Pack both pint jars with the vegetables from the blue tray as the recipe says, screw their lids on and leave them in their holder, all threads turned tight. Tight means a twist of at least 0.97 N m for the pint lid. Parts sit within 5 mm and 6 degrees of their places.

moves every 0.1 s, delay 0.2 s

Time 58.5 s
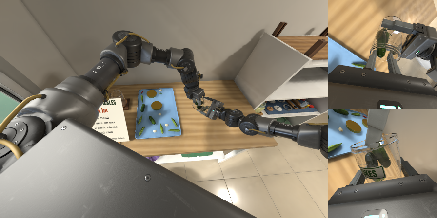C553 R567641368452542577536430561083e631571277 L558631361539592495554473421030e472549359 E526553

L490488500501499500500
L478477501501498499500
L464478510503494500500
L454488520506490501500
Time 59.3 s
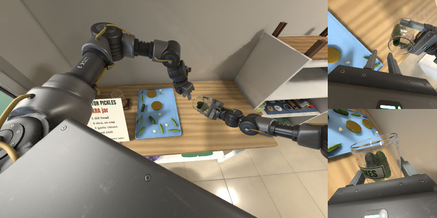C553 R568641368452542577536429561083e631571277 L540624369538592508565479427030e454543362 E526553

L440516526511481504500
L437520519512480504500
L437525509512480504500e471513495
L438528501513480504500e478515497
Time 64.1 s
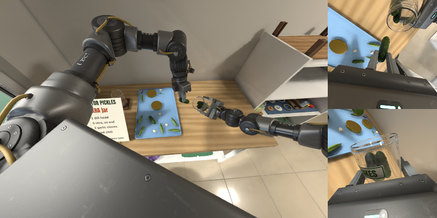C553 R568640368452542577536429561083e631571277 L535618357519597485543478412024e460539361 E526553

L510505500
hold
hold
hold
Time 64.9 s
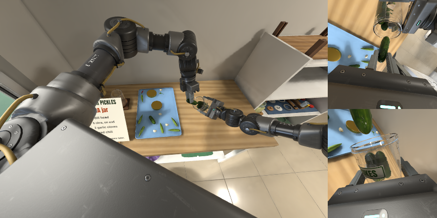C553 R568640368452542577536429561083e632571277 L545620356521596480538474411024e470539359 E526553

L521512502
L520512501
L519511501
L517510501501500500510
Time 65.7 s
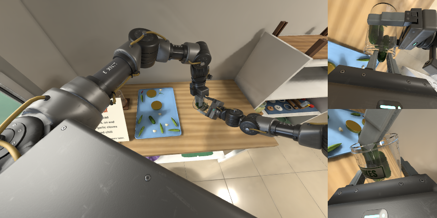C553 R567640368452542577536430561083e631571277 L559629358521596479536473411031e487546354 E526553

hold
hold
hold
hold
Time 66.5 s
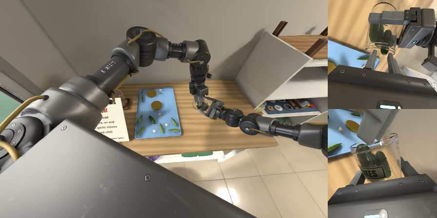C553 R567640368452542577536430561083e631571277 L557626358521596480535473410031e486545355 E526553

R499499532500501501500 L446503530507527491500
R499499528 L443512532507532488511
R499499503 L441520525506533485500
R500498477 L441524514504532483500
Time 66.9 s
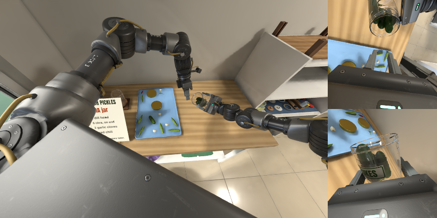C553 R567640378452542577536430561083e626572281 L538623367525595481504479402031e468540360 E526553

R501498466 L442527501502529482500
R500497470501500501500 L443529493499528481500
R500499482 L443533487496527481500
L444535485494525481500
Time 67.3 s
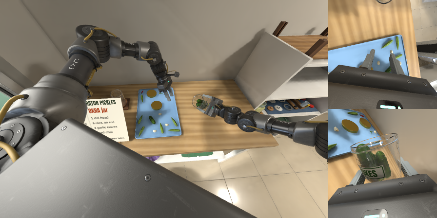C553 R567640371452542577537429561083e629572279 L514634372537588472458489410042e441546362 E526553

L445537483492524482500
L448537484490523484500
L457538485491519487500
L470538489493513491500
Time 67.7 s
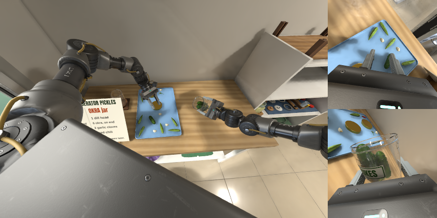C553 R567640368452542577537430561083e632572276 L492648366545574449427497431042e426556359 E526553

L485535493496507496500
L495530497
L499518499
hold
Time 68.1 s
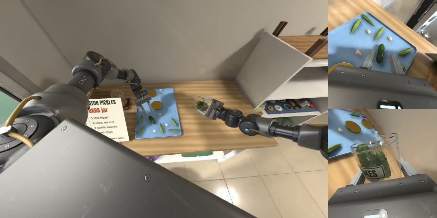C553 R567640368452541577537430561083e631572276 L480663362543564436417500444042e432568359 E526553

L500500500501500500500
hold
hold
L503509498
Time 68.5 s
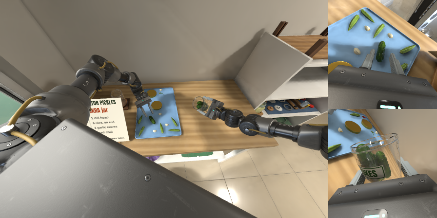C553 R567640368452541577537430561083e632572276 L480666362543564436417500444042e434571359 E526553

L505518496500501500500
L505521495
L503518496
L501512497501500501500
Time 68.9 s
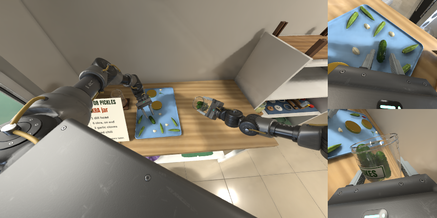C553 R567640368452542577537430561083e632572276 L482671361542564436416500445042e436574358 E526553

L501506498501500501477
hold
hold
hold
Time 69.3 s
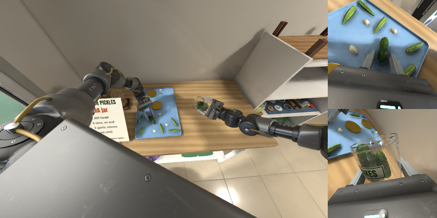C553 R567640368452541577537430561083e632572276 L482676361542565436416500445042e439578357 E526553

hold
hold
L499497500
L500484499500500500494
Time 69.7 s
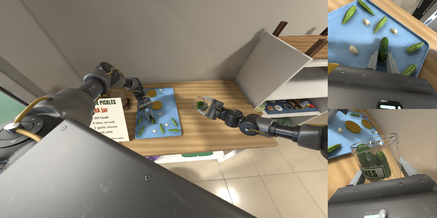C553 R567640368452541577537430561083e631572276 L482676361542565436416500445024e439578357 E526553

L501468499500499500500
L506455498501497502500
L513448496502494504500
L524446494503489508500
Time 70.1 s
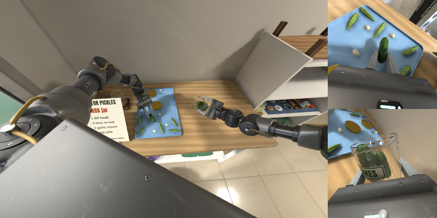C553 R567640368452541577537430561083e631572276 L483667360542565437417500444024e435573358 E526553

L534448492503484512500
L542452491503479514500
L547456490502474515500
L552463490502466514500e502482502
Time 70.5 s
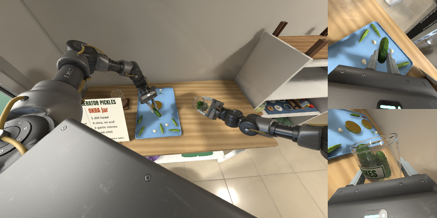C553 R567640368452541577537430561083e632572276 L494646358543574448429492430024e424557359 E526553

Re500500500 L554469490503460512500e510487503
L555473490503455507500
L552476492503453501500
L547481495503457495500
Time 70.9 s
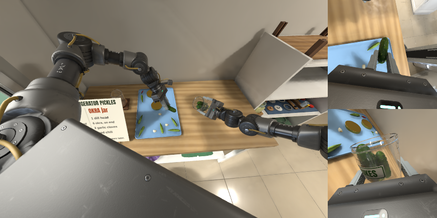C553 R567641368452541577537430561083e631572276 L515632354547584474474485405024e425550359 E526553

L542486498503465493500
L535495502502479495500
L528502504501491498500
L515504504
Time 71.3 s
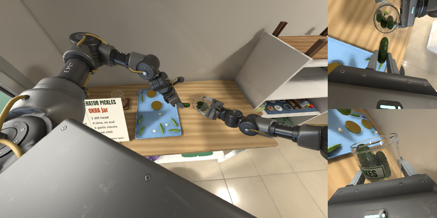C553 R567641368452541577537430561083e632572276 L534625353557582507527489404024e434550361 E526553

Le505499501
L499499500
hold
hold
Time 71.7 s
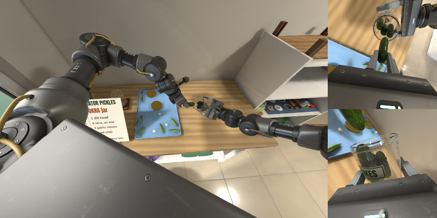C553 R567640368452541577537430561083e631572276 L539625354558581509530489405024e441551362 E526553

L510503502500504498500
L520505506499507497500
L526507508499506498500
L528506508
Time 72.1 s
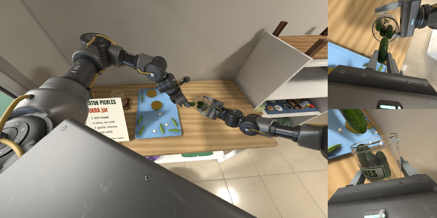C553 R567640368452541577537429561083e632572276 L542626355559580507527489404024e442551362 E526553

L528507507
L528506507
L526505507
L522505507500500499510
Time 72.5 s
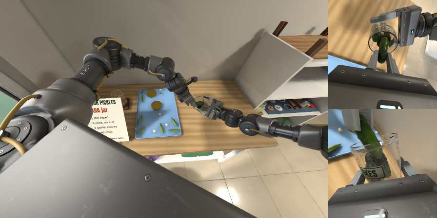C553 R567640368452541577537430561083e631572276 L553629358560580504523487404024e451555362 E526553

L513503504500500499506
L505501501500500500500
R499498499
hold
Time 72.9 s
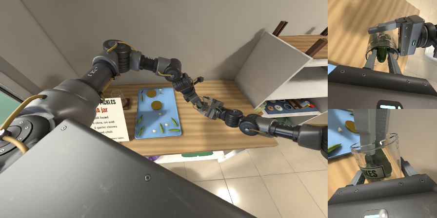C553 R567640368452541577537430561083e631572276 L561631360561579504523487403030e459557361 E526553

hold
hold
R500499500499500500500 L489491497
R500500500499499501500 L476484495500501502500e479482503
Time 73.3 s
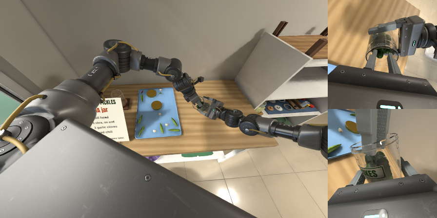C553 R567640368452541577537430561083e632572276 L561631360560580504523487404030e460557361 E526553

L463491492499501507500
L455506489499502512500
L452524488499502518500
R501499499500501501500 L450535488499503521506
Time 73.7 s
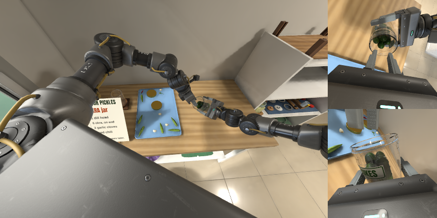C553 R567640368451542576537431562083e632572276 L551627358555583503523488403030e454551362 E526553

R497502498499504509500 L451540488499503523500
R493504497497507518500 L450541488499504523500
R489506495497509525500e496531490 L451541488500504522500
R488505495497509527500e494534488 L453542488501504521500
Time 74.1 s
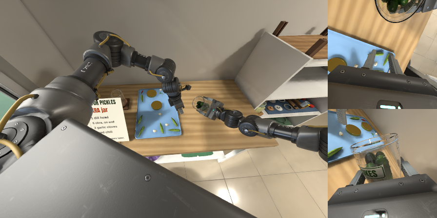C553 R566641368450539578545435561083e632573275 L530641353530595500521493403036e453550362 E526553

R488505495497507524500 L464541491501503517500
R492504496497505520500 L476540494501503512500
R496503497498502512500 L487535496
R499501499 L495527498
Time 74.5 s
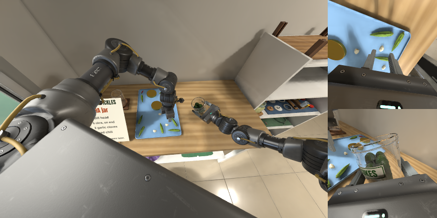C553 R562644366448525582571458557083e629587271 L514659349504600500518499402036e460556361 E526553

L499515500500500501500e506508498
hold
hold
hold
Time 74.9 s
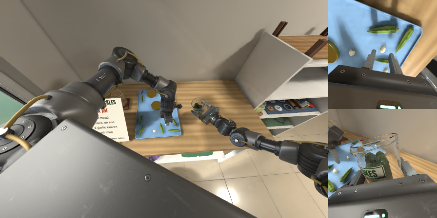C553 R561645366447522582574464557083e629591269 L511669349500600500516500401036e463564360 E526553

hold
L500502500500507499500
L500505499500513499500
L500511499500515500500
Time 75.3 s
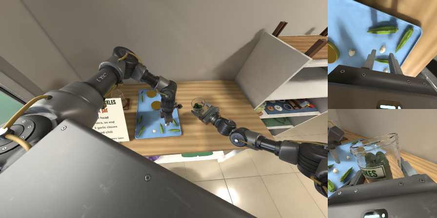C553 R561645366447522582574464557083e628591270 L511669349500600500515500401036e463563360 E526553

L500515499500512500500
L500517499500507500500
L500516500
L500511499
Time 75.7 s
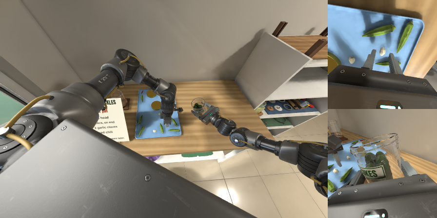C553 R561645366447522582574464557083e628591270 L511674349500600500497500400036e464566360 E526553

L500506499500500500479
hold
L500500500
hold
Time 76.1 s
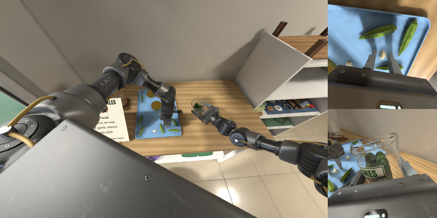C553 R561645366447522582574464557083e628591269 L512678349500600500496500400025e465569359 E526553

L500497500
L500483500
L502466500501500499500
L508451501502502498500
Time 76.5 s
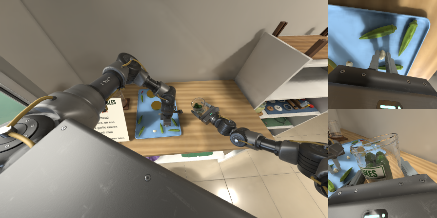C553 R561645366447522582574464557083e628591269 L512677349500600500496500400018e465569359 E526553

L516445502502504496500e501460504
L529444505503508494500
L539445508505510491500
L546447509505511489500
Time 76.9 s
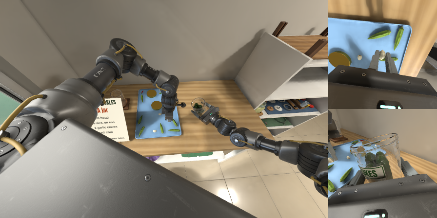C553 R561645366447522582574464557083e628591270 L516657350505600503492503400018e464556361 E526553

L548448509505511488500
L548449509504512487500
L547450509504511487500
L547454510503510487500
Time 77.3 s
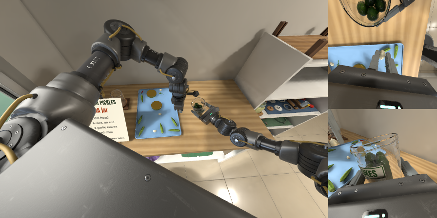C553 R561645366447522582574464557083e628591269 L535635353521598507478512403018e466542360 E526553

L543462509502509489500e508484496
L533486506502506492500
L522507504
L509513502
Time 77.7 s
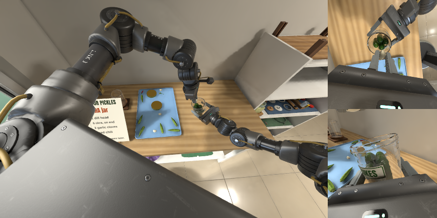C553 R561645366447522582574464557083e628591270 L553618357538592507467520408018e469534359 E526553

L502505501
hold
R499498499
hold
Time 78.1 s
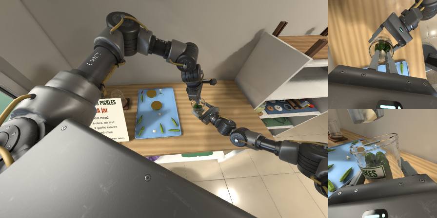C553 R561645366447522582574464557083e628591269 L557622358540592507466522408018e472537358 E526553

L504506499500501500500
L511515499500503500500
L515522499500504500500
L514523500
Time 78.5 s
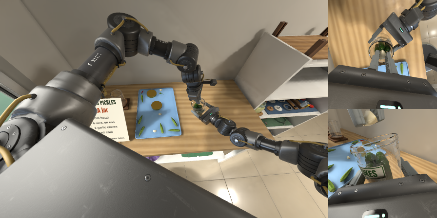C553 R561645366447522582574464557083e628591270 L558624358540592507465522409018e473537359 E526553

L508518500501501500509
L503507500501500500500
L500501499
hold
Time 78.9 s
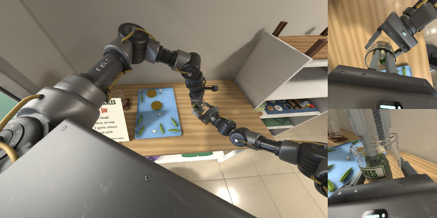C553 R561645366447522582574464557083e628591269 L563632358539592506463522410018e478544357 E526553

hold
hold
hold
hold
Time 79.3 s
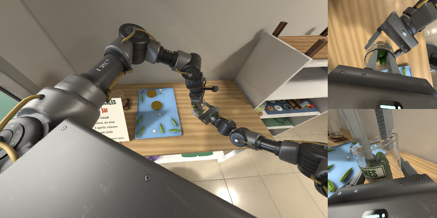C553 R561645366447522582574464557083e628591270 L563632358539592506463522410027e479544357 E526553

L491486500
L480476501500499501500
L462481505499496503500
L447496509498494504500
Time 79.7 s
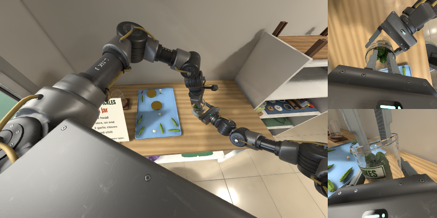C553 R561645366447522582574464557083e628591269 L561628358539592506463522410027e477543357 E526553

L437508514497493505500
L433514516497492506509e452501506
L433518515497491507500e456500503
L434519514497491507500
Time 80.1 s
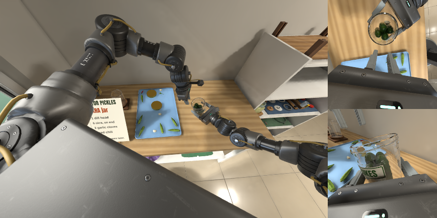C553 R561645366447522582574464557083e628591270 L539627362533594507470518406027e462539361 E526553

L437523513496490508500
L440530513495489510500
L452543511494487513500
L463554509494485516500
